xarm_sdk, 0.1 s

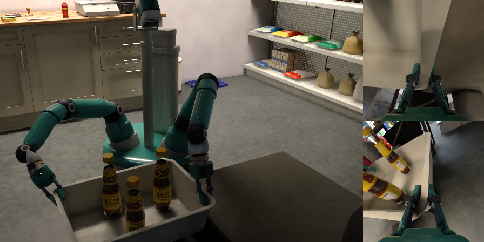R 738 -66 88, 39 81 -44, 70 -57 -43, 18. L 578 421 82, 30 25 -92, -71 70 -4, 18. Camera 1695 666 863, -88 -27 -39, -29 96 1
right.set_servo_cartesian([738.1, -66.3, 88.5, -135.5, -52.4, 13.4])
right.set_gripper_position(162)
left.set_servo_cartesian([577.9, 421.3, 81.8, -177.8, 22.8, -133.6])
left.set_gripper_position(161)

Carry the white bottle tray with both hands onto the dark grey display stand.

right.set_servo_cartesian([735.5, -62.4, 131.7, -133.6, -54.3, 14.3])
right.set_gripper_position(0)
left.set_servo_cartesian([579.8, 419.7, 121.2, -179.9, 24.0, -134.9])
left.set_gripper_position(0)
